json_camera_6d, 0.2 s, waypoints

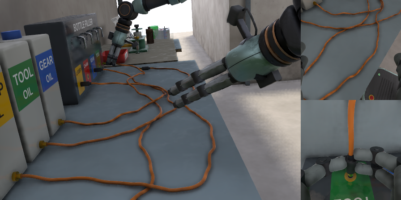R -168 -151 1281, -33 91 25, 1 27 -96, 7, tips 0 -13 130, 12 10 131, -12 12 132. L 108 -26 532, -40 31 86, 84 -25 48, 126, tips 0 75 145, 12 -74 147, -12 -74 147. Base. Camera 301, -10 -94 -32
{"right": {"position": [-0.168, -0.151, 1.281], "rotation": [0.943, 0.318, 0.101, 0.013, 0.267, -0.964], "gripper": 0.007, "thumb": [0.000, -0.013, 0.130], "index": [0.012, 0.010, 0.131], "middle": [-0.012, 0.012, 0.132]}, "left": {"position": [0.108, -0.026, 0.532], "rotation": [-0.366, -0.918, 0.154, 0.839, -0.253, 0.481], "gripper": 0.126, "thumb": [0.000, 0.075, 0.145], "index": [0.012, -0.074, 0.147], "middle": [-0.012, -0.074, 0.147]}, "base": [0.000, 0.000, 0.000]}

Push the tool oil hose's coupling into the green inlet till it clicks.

{"right": {"position": [-0.169, -0.151, 1.281], "rotation": [0.943, 0.318, 0.101, 0.013, 0.267, -0.964], "gripper": 0.000, "thumb": [0.000, 0.006, 0.115], "index": [0.012, -0.006, 0.120], "middle": [-0.012, -0.007, 0.120]}, "left": {"position": [0.108, -0.025, 0.531], "rotation": [-0.366, -0.918, 0.153, 0.839, -0.254, 0.481], "gripper": 0.126, "thumb": [0.000, 0.075, 0.145], "index": [0.012, -0.074, 0.147], "middle": [-0.012, -0.074, 0.147]}, "base": [-0.001, -0.001, 0.000]}
